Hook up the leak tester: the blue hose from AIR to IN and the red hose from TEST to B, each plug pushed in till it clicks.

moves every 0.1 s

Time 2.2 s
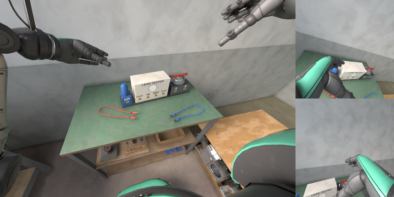C544 R553511333449568553531457585096t515488623i521606624m504606625r487607622l472604602e617559273 L462537337580554528540488409096t515512623i521394624m504394625r487393622l472396602e405576257

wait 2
Li501500500r500511501l500502501
Li502500500m501500500r500542494l502524507
Lm502500500r502564467l506554496
Lr503551448l507561468
Li501500500r502524456l504538454
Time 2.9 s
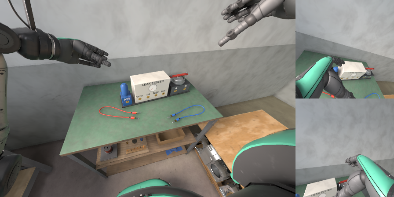C544 R553511333449568553531457585096t515488623i521606624m504606625r487607622l472604602e617559273 L462537337580554528540488409096t515512623i523394624m506394625r489457591l477450598e405576257

Lr501504479l502512463
Ll500500483
Lr500499495l501500494
hold
Ri501500500r500489501l500498501 Lr500500498
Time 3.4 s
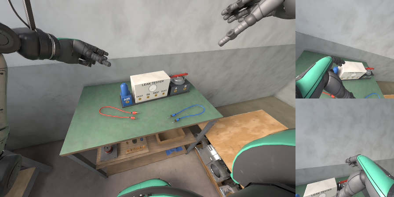C544 R553511333449568553531457585096t515488623i521606624m504606625r487607622l472604602e617559273 L462537337580554528540488409096t515512623i524395624m506394625r490460567l479461560e405576257

Ri502500500m501500500r500458494l502476507 Lr500500499
Rm502500500r502437467l506446496
Rm502500500r503449447l507439468
Ri501500500r502476456l505461455
Rr501496479l501489465
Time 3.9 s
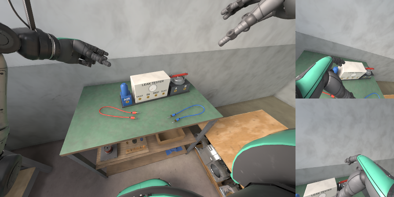C544 R553511333449568553531457585096t515488623i523606624m506606625r490540581l478542587e617559273 L462537337580554528540488409096t515512623i524395624m506394625r490460566l479461559e405576257

Rl500501483
Rr500500498 Li500502501
Rr500501496l501500497 L496507502499498503500t500494501i500509501m500506500
L489518505498496506500t500489501i500514501m500512500
Rr500500498 L483531509497493510500t500489501i500512500m500512500
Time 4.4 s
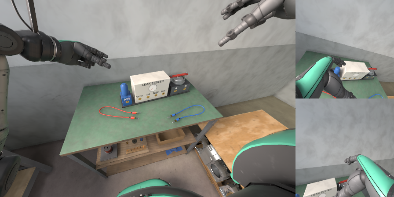C544 R553511333449568553531457585096t515488623i524605624m506606625r490540568l479539560e617559273 L461539337577556529542488410095t515509624i524401626m506397625r490460566l479461559e404576255

Rr500500499 L478539512495491513500t500488500i500510499m500512500
L475543514494490514500t500487500i500511500m500512500
L474545514494489513500t500487500i500512500m500512500
L475546514495489511500t500487500i500513500m500512500
L475546514496489510500t500489500i500512500m500512500
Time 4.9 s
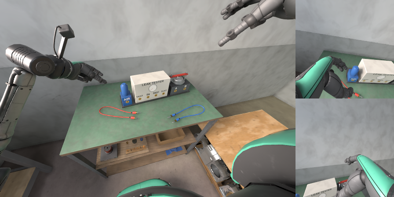C544 R553511333449568553531457585096t515488623i524605624m506606625r490540566l479539560e617559272 L447564345556575534560491421052t515487624i524422625m506419625r490460566l479461559e401578249

L475545513496488509500t500490500i500510500m500512500
L475545513496488508500t500491500i500505500m500505500
L475546514495488507500t500498500i500503500m500505500
L475546515494488508500t500497500e503502501
L476544515492488510500t500496499i500503499m500503499
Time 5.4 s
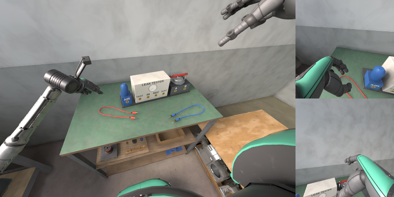C544 R553511333449568553531457585096t515488623i524605624m506606625r490540566l479539560e617559273 L433589352536586537577495436031t515477624i524432625m506431625r490460566l479461559e402581247

L477541514490489511500t502479494i499511497m500510496r500500497l500499498
L480538513488490511500t500498500i500501500m500501500r500500499l500499500
L482534512487491511500t501488497i499505499m500506498r500500498l500500499
L484529512486492511500t499509503i501494502m501495502r500500501l500500501
L486527511485493510500t499507502
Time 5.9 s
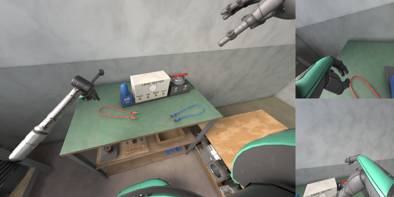C544 R553511333449568553531457585096t515488623i524605624m506606625r490540566l479539560e617559273 L421609358513597520587498451013t516465622i523437624m506437623r490460565l479461558e409579256

L487527510485493509500l500500501
L487527510486494509500i500498500m500499501
L491527508490495506500
L496526504495498503500
L499520500
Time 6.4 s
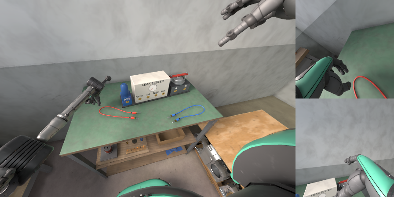C544 R553511333449568553531457585096t515488623i524605624m506606625r490540566l479539560e617559272 L415623361501600500591499459027t515474625i524432625m507432626r490460566l478461559e419575267

L499509499500500501500
hold
hold
L500502501
L500512505
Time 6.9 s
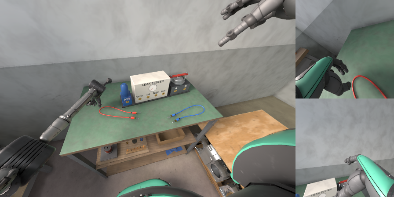C544 R553511333449568553531457585096t515488623i524605624m506606625r490540566l479539560e617559273 L415626362500600500591500459027t515474625i524432625m507432626r490460566l478461559e420576267

L500522510
L501525510
L500522506
L500519502
L500517500
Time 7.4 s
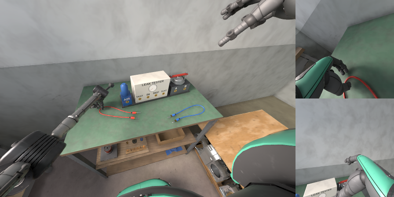C544 R553511333449568553531457585096t515488623i524605624m506606625r490540566l479539560e617559272 L415637365500600500591500459027t515474625i524432625m507432626r490460566l478461559e426575270

L500510499
L500508498
Lt502500500
Lt502501500
L499507499t501497500i500503500m500503500
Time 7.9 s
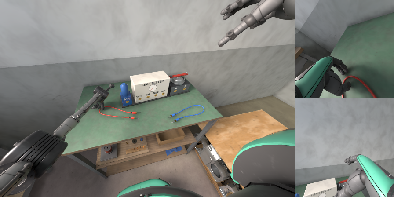C544 R553511333449568553531457585096t515488623i524605624m506606625r490540566l479539560e617560273 L415638366500600500591500459027t514474624i524432625m506433625r490460566l478461559e427575271

L499504499t501496500i500505500m500505500
L500501499
L499501499t501495500i500505500m500505500
Lt501495500i500505500m500505500
Lt501495500i500505500m500505500
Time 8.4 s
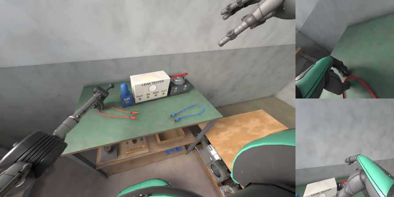C544 R553511333449568553531457585096t515488623i524605624m506606625r490540566l479539560e617559273 L415638365500600500591500459017t514471625i524439625m506439625r490460566l478461559e427575271

Lt501495500i500505500m500505500
Lt500494500i500505500m500505500
Lt500494500i500505500m500505500
Lt500493500i500506500m500505500
Lt500493500i500506500m500506500
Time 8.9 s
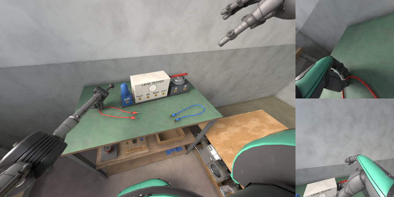C544 R553511333449568553531457585096t515488623i524605624m506606625r490540566l479539560e617559273 L415638365500600500591500459004t515465625i524447626m507447626r490460566l478461559e427575271

Lt500492499i500506499m500506500
Lt500492499m500506499
L500502498500499500500i500503499
L500502491500497500500t500490497i499504499m499505498e492504495
L499502483500493500500t501485495i498507498m498508496r500500497l501500498
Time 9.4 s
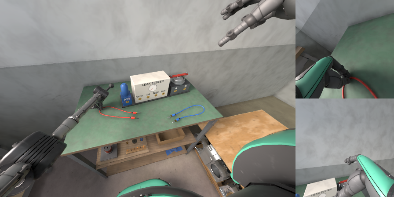C544 R553511333449568553531457585096t515488623i524605624m506606625r490540566l479539560e617559273 L415638364499600501592501461000t515463626i525451625m507449627r490460566l478461559e425576270

L498502473499489499500t501481493i497508497m498510495
L497502466499486499500r500500497l501499497
L496502462499485500500r500500497
L495502462500485500500r500500497l501500498
L493502463499485500500r500500497l500500498
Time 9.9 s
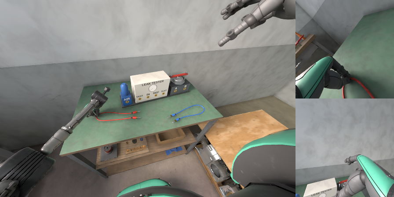C544 R553511333449568553531457585096t515488623i524605624m506606625r490540566l479539560e617559273 L414638348500600501599500483000t514462626i524453625m506450627r490460561l479460556e418583260

L490502463499486500500r500500497l500500498
L486502464499488500500l500500498
L482502466499489500500r500499497l500499498e482506478
L477502469499491500500l500499498
L473502472499493500500
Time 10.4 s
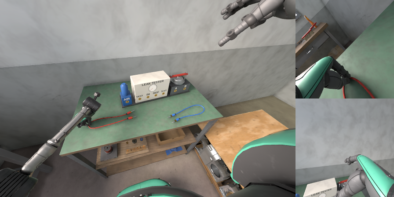C544 R553511333449568553531457585096t515488623i524605624m506606625r490540566l479539560e617559273 L406638331499600501600501504000t514463626i524453625m506450627r490459557l478459552e410587249

L471501475499495499500r500499499l500499499
L470501478499496500500l500499499
L472501481499497500500r499499499
L477501484499497500500r499499499
L487501490r499498499
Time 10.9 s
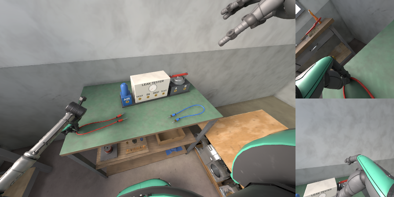C544 R553511333449568553531457585096t515488623i524605624m506606625r490540566l479539560e617559273 L393638321500600500599500511000t514463626i524453624m506450627r490458556l478458551e403587239

L495501496
Lr500499500
hold
R498497500t500503501i500494501m500497500
R490487502498497500500t500508501i500489501m500492500 Lt502488496i499499500m500502497r500501502l500501501
